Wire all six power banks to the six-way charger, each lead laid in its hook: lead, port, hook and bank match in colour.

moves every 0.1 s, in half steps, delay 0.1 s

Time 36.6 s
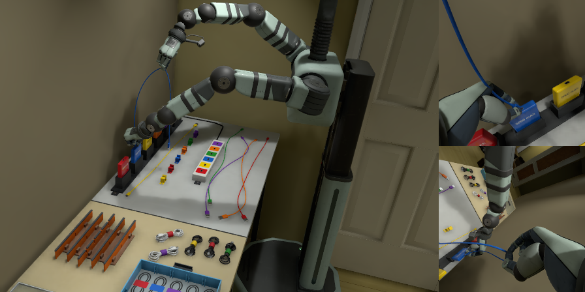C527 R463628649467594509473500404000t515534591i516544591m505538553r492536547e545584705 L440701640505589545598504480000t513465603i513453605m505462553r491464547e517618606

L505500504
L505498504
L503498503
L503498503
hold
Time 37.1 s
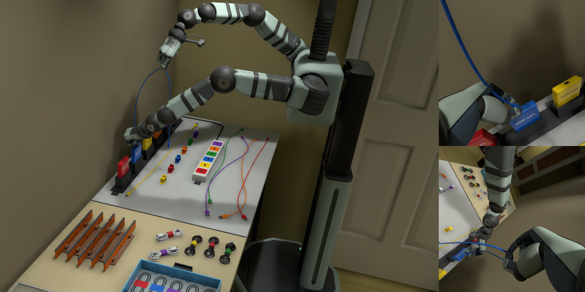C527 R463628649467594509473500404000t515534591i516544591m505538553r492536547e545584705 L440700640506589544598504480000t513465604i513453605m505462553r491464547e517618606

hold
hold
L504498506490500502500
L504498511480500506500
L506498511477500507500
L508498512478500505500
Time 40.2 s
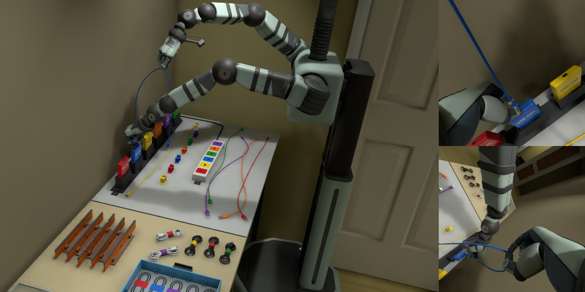C527 R463628649467594509473500404000t515534591i516544591m505538553r492536547e545584705 L441701641507596526598499478000t514465604i513453605m505462552r491464547e519614615

L508514501498502490500
L508516501496502489500
L509516500498502490500
hold
hold
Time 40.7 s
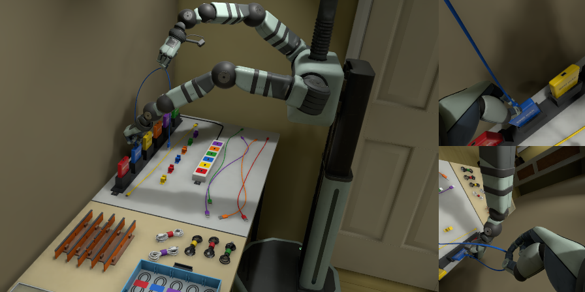C527 R463628649467594509473500404000t515534591i516544591m505538553r492536547e545584705 L441701641513596524597493477000t514465604i513453605m505462552r491464547e518617614

hold
L512518499498500495500
L512520499498500490500
L512522499
L513522499498500495500
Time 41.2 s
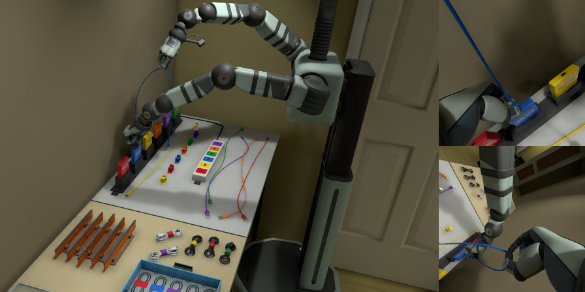C527 R463628649467594509473500404000t515534591i516544591m505538553r492536547e545584705 L440701641515596524597490476000t514465604i513453605m505462552r491464547e518618614

Lt502478489
hold
L514522498
L515524496
L517526497
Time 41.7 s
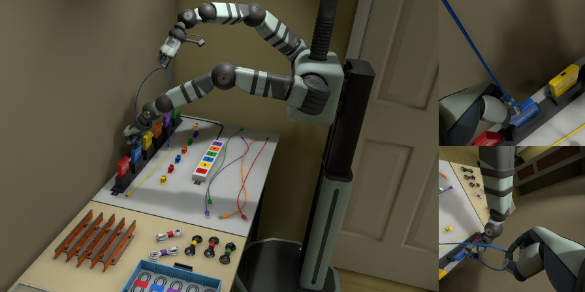C527 R463628649467594509473500404000t515534591i516544591m505538553r492536547e545584705 L441701641515596523597491476000t513465604i513453605m505462552r491464547e518618614

hold
hold
L518528495
L518530493
hold
hold
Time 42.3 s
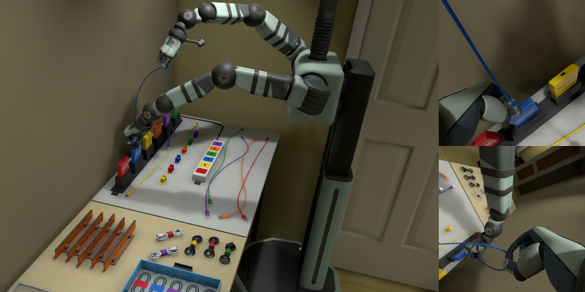C527 R463628649467594509473500404000t515534591i516544591m505538553r492536547e545584705 L441701641514596524597492476000t513465604i513453605m505462552r491464547e518617614

hold
L520532494
L520534494
L520536494
L521536492497502492500
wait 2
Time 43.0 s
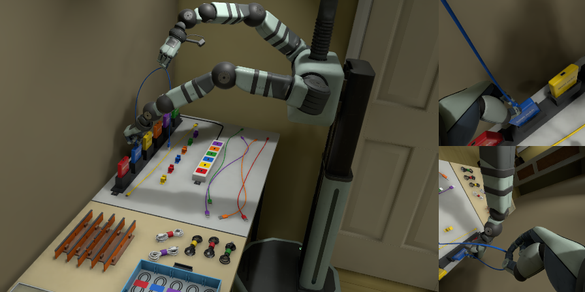C527 R463628649467594509473500404000t515534591i516544591m505538553r492536547e545584705 L441701641514596524597492476000t513465603i513452605m505462552r491464547e518617614

L521538492498506490500t504475486i506528484
L523540493498512490500t504474486i506529484
L524542491497516492500
L524544491497516492500
L524544491498510490500
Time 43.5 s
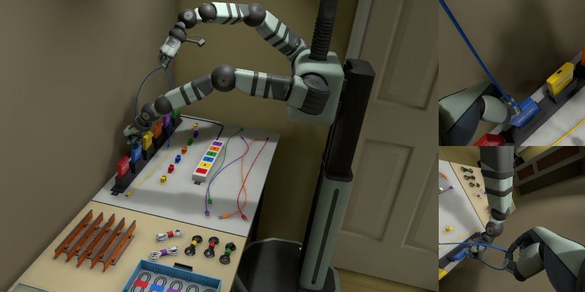C527 R463628649467594509473500404000t515534591i516544591m505538553r492536547e545584705 L441701641515596522594492468000t514465603i514452605m505462552r491464547e517620612

hold
hold
L526546492496494489500
L526548490496486489500
L528548491497484488500
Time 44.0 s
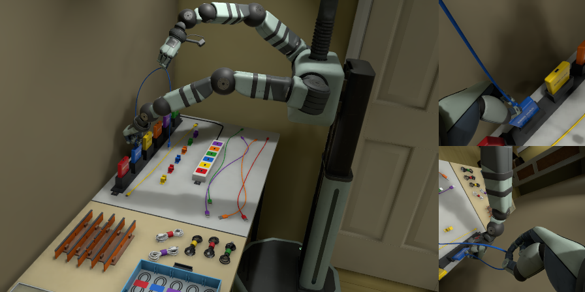C527 R463628649467594509473500404000t515534591i516544591m505538553r492536547e545584705 L441701641516596522594493466000t514465604i514453605m505462552r491464547e517621611

L528550491497484488500
hold
hold
L527550488
L527550488495502487500
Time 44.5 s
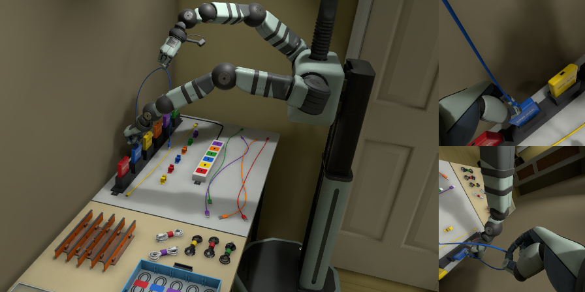C527 R463628650467594509473500404000t515534591i516544591m505538553r492536547e545584705 L441701641514596524597493475000t514464603i514452605m505462552r491464547e518618613

hold
hold
L529550489496514489500
L530550487496524489500
L528550486497518488500
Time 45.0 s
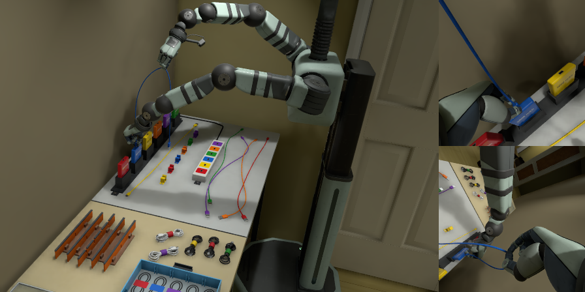C527 R463628650467594509473500404000t515534591i516544591m505538553r492536547e545584705 L441701641515596522595492470000t514464603i514452605m505462552r491464547e517619612

hold
hold
hold
L530550487497486488500t503474485i506529483
L530550487497476488500
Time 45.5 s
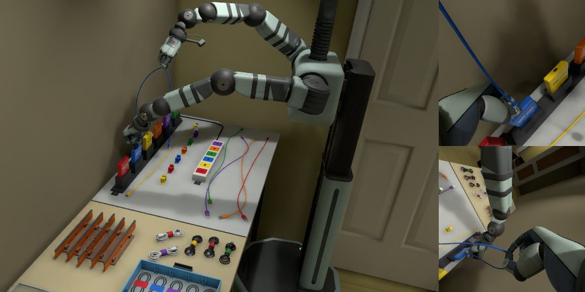C527 R463628650467594509473500404000t515534591i516544591m505538553r492536547e545584705 L441701641517596521592492463000t514464604i514452605m505462552r491464547e517622610

L530550487494482489500
hold
L528550486497498488500
hold
L528550486497502488500
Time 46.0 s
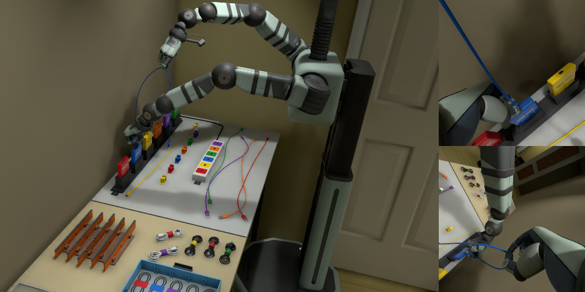C527 R463628650467594509473500404000t515534591i516544591m505538553r492536547e545584705 L441701641514596523596492474000t514464603i514451605m505462552r491464547e518618613

L528550486495512487500
L528550486494522489500
L528550486496518489500
hold
hold
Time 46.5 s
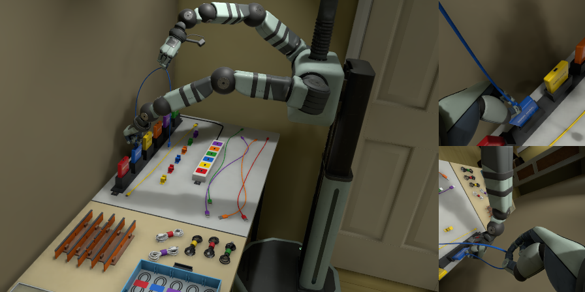C527 R463628650467594509473500404000t515534591i516544591m505538553r492536547e545584705 L441701641516596521593492463000t514464603i514451605m505462552r491464547e517621610

hold
L528550486495486487500
L529550484497474488500
L529550484497482488500
hold
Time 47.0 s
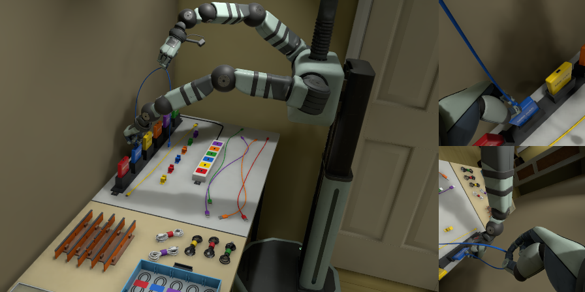C527 R463628650467594509473500404000t515534591i516544591m505538553r492536547e545584705 L441701641515596523595492471000t514464603i514451605m505462552r491464547e518618612

hold
hold
L526550485494512489500
L526550485494522489500
L527550484495516487500
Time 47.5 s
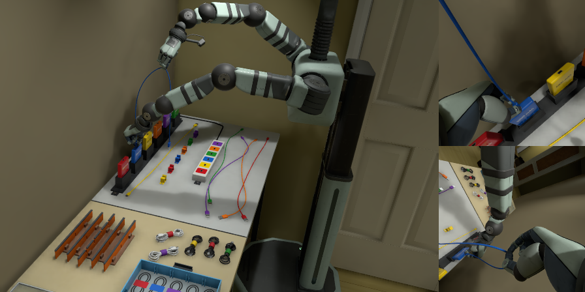C527 R463628650467594509473500404000t515534591i516544591m505538553r492536547e545584705 L441701641515596523595492470000t514464603i514452605m505462552r491464547e517619612

L527550484497506488500
hold
L529550484
hold
hold
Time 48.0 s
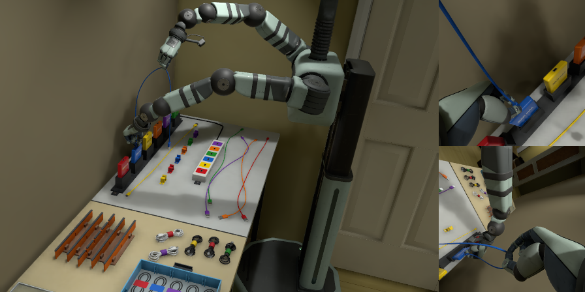C527 R463628650467594509473500404000t515534591i516544591m505538553r492536547e545584705 L441701641517596522592492463000t514464603i514451605m505462552r491464547e517622610

L529550484495486487500
L529550484495476487500
L530550483494482489500e501508518
Le500520511
hold
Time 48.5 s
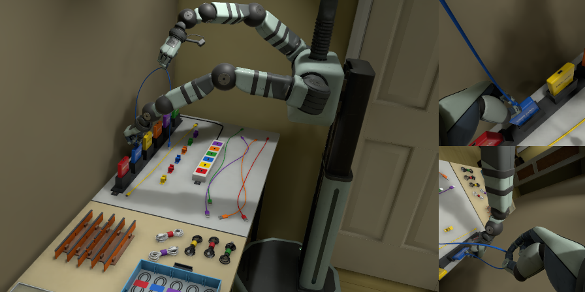C527 R463628650467594509473500404000t515534591i516544591m505538553r492536547e545584705 L441701641514596524596492473000t514463603i514451605m505462552r491464547e518618613

L527550484497498488500
hold
L527550484495500487500
L527550484495512487500
L527550484495522487500
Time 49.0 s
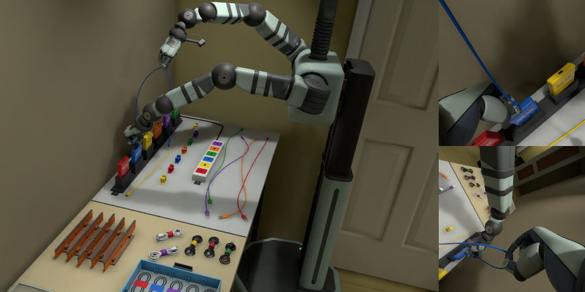C527 R463628650467594509473500404000t515534591i516544591m505538553r492536547e545584705 L441701641514596524596492473000t514463603i514451605m505462552r491464547e518618613

L527550484496516489500
L528550482496506489500
hold
hold
L528550482495486487500
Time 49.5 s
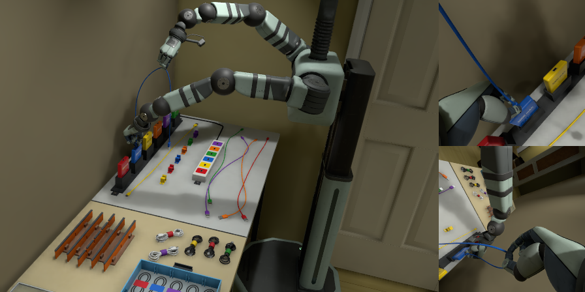C527 R463628650467594509473500404000t515534591i516544591m505538553r492536547e545584705 L441701641517596521592493462000t514463603i514451605m505462552r491464547e517622611

L528550482495474487500
L528550482495480487500
hold
hold
hold
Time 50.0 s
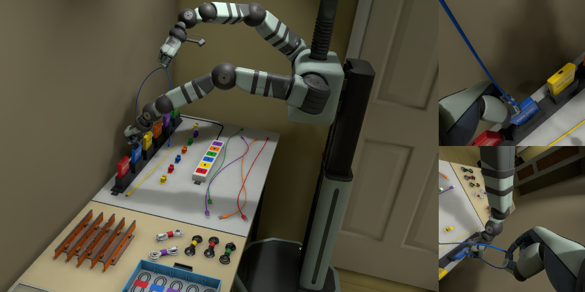C527 R463628650467594509473500404000t515534591i516544591m505538553r492536547e545584705 L441701641515596524596492473000t514463603i514451605m505462552r491464547e518618613

hold
hold
hold
L526550481496512489500
L526550481496524489500
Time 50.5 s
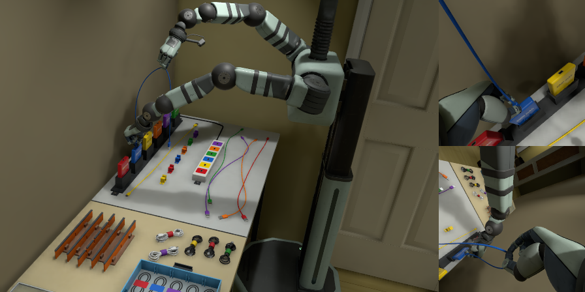C527 R463628650467594509473500404000t515534591i516544591m505538553r492536547e545584705 L441701641515596524596492473000t514463603i514451605m505462552r491464547e518618613

L526550481494518489500
hold
L528550482
hold
L528550482497496488500
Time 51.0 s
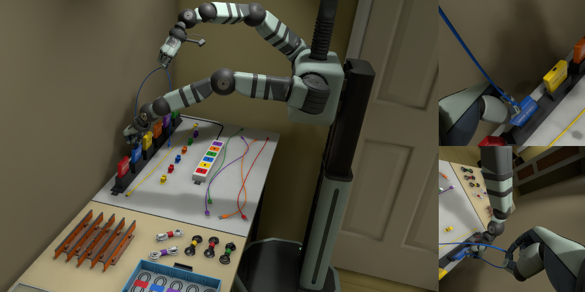C527 R463628650467594509473500404000t515534591i516544591m505538553r492536547e545584705 L441701641517596521592492462000t514463603i514451605m505462552r491464547e517622611

L528550482497486488500
L529550480495476487500
L529550480495482487500
L527550479494492489500
hold
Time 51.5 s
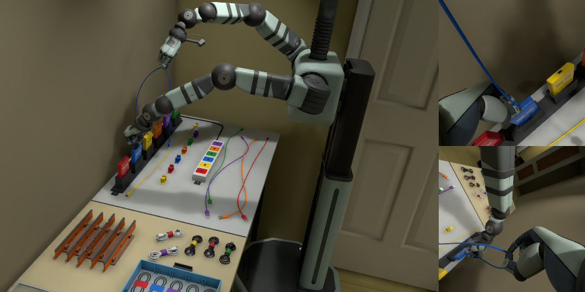C527 R463628650467594509473500404000t515534591i516544591m505538553r492536547e545584705 L441701641515596524596492472000t514463603i514451605m505462552r491464547e518618613

hold
L526550481495512487500
L526550481495522487500
L527550479495516487500
hold
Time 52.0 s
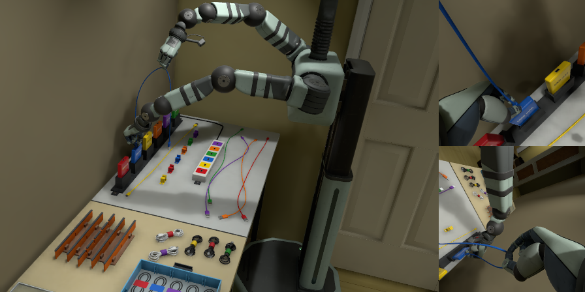C527 R463628650467594509473500404000t515534591i516544591m505538553r492536547e545584705 L441701641516596522593492465000t514463603i514451605m505462552r491464547e517621611

L529550480494500489500
hold
hold
hold
L523544482
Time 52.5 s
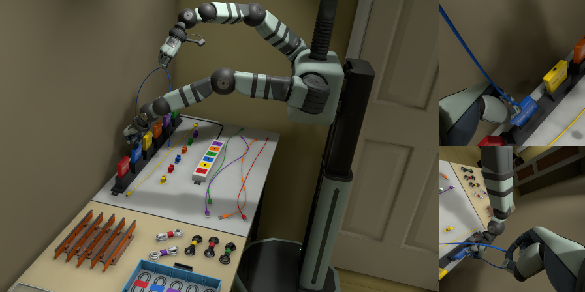C527 R463628650467594509473500404000t515534591i516544591m505538553r492536547e545584705 L441701640517596521592492462000t514463603i514451605m505462552r491464547e517622610

L522538486
L518532488
L516524489
L513518490
L511512494
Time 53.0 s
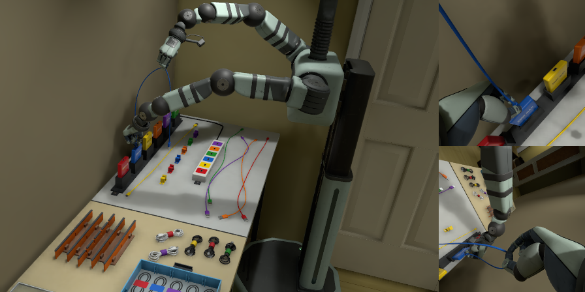C527 R463628650467594509473500404000t515534591i516544591m505538553r492536547e545584705 L441701641519596521592490463000t514463603i514451605m505462552r491464547e517622610

L509506495498500495500
L505500498
hold
L505498498
hold
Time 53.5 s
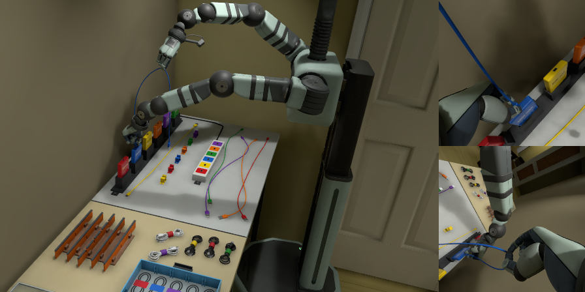C527 R463628649467594509473500404000t515534591i516544591m505538553r492536547e545584705 L441701641521596520592487463000t514464603i513452605m505462552r491464547e517623610

hold
L507498499
hold
hold
Lt501486494i503516494
Lt500499500i500501500
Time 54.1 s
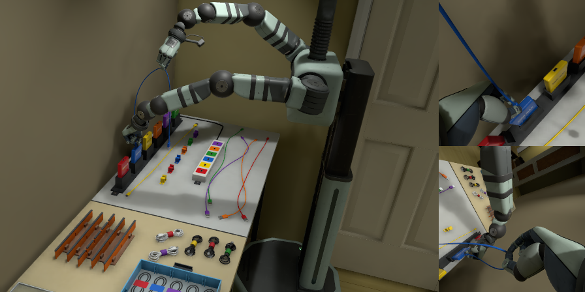C527 R463628649467594509473500404000t515534591i516544591m505538553r492536547e545584705 L441701641522596520592487463000t514464603i513452605m505462552r491464547e517623610

Lt500501500i500499500
hold
Lt500500499i499499499
Lt500500499
Lt500505500i499496500
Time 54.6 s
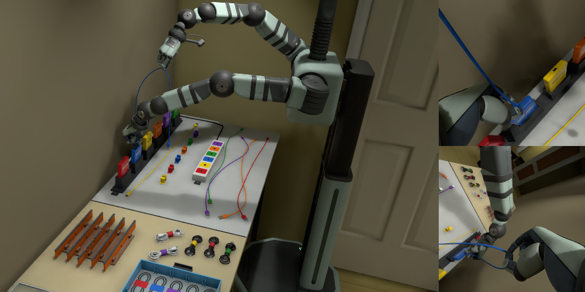C527 R463628649467594509473500404000t515534591i516544591m505538553r492536547e545584705 L441701641522596520592487463000t514466604i513449605m505462552r491464547e517623610

Lt499511500i499493500m500500502r500501504
Lt499510501m500501506
Lt499506501i500497500m500501504r500501504
Lm500501506r500501504
Li500502500m500500504r500501504
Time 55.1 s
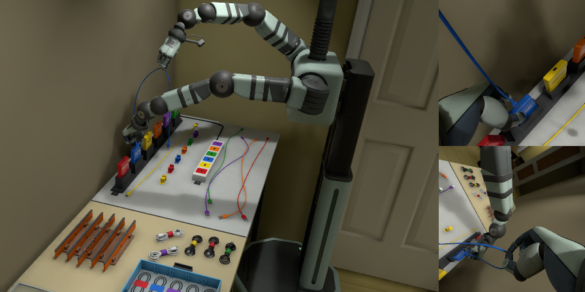C527 R463628649467594509473500404000t515534591i516544591m505538553r492536547e545584705 L441701640522596520592487463011t513477604i512442605m505464557r491465551e517623610

Lm500500504r500501504
Li500502500
L504496502507496499500m500500502
L502494501518488499500
L499494497523484497500
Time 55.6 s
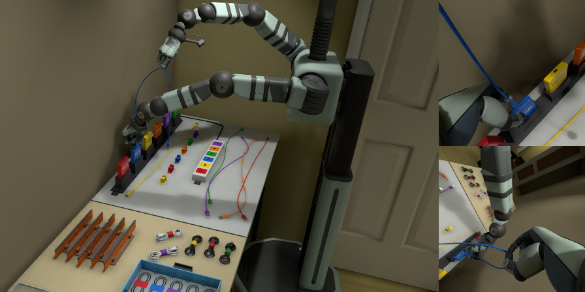C527 R463628649467594509473500404000t515534591i516544591m505538553r492536547e545584705 L441700641522595524593488464010t513477604i513444605m506464562r491466556e517624610

L498494499525484498500
L501496498518486499500
L504496502509492500500
L505496504504498500500
L505498502
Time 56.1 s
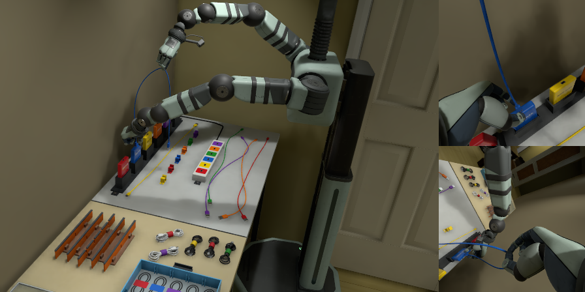C527 R463628649467594509473500404000t515534591i516544591m505538553r492536547e545584705 L440699641520589541596491473010t513477604i513444605m506464562r491466556e517624605

hold
hold
hold
hold
L507498503
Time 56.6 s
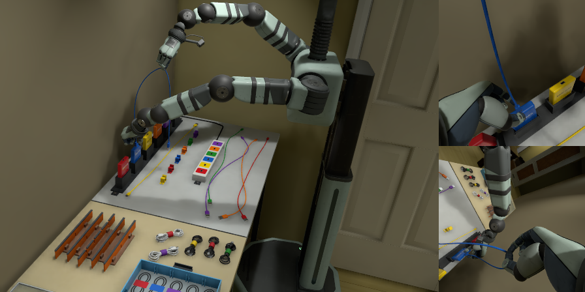C527 R463628649467594509473500404000t515534591i516544591m505538553r492536547e545584705 L440700641520589541596491473010t513477604i513444605m506464562r491466556e517625604

hold
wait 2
Lt500497500i500503500
Lt500495500i501504500
Li501505500
Lt499495500i500505500
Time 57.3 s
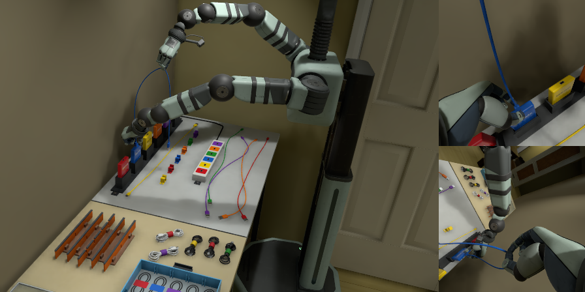C527 R463628649467594509473500404000t515534591i516544591m505538553r492536547e545584705 L440700641520589541596491473005t513474605i513447605m506464562r491466556e517624604

Lt500496500i500504500
Lt500496500i500505500
Lt500495500i501505500
Lt500495500i501505500
Lt500498499i500503499
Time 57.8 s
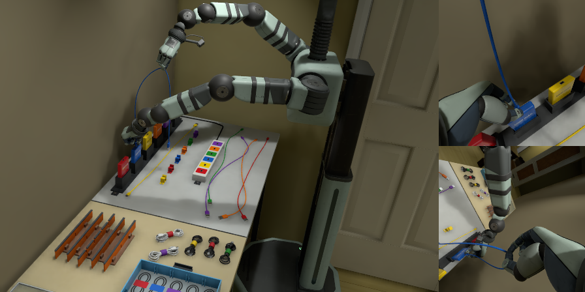C527 R463628649467594509473500404000t515534591i516544591m505538553r492536547e545584705 L440700641520589541596491473000t513469605i513452606m506464562r491466556e517624604

Lt501494497i501507497m500500498r500500498
Lt501493497i501508497m500500497
Lt501491497r500500497
Li501508498m500500497
Lm500500497r500500498
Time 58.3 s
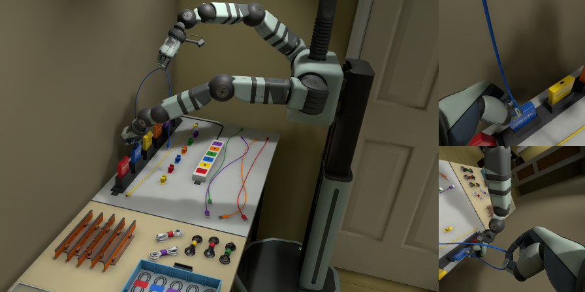C527 R463629649467594509473500404000t515534591i516544591m505538553r492536547e545584705 L440700641520589541596491473000t513468604i513453606m506464559r491466553e517624604

Lr500500498
Lt501487496i502513495m500500498r500500498
L506502501501502498500t502481492i504519491m500500498r500500498
L506506501499502497500t502480491i504520490m500500498r500500498
L506508501499502497500t502479491m500500498r500499498
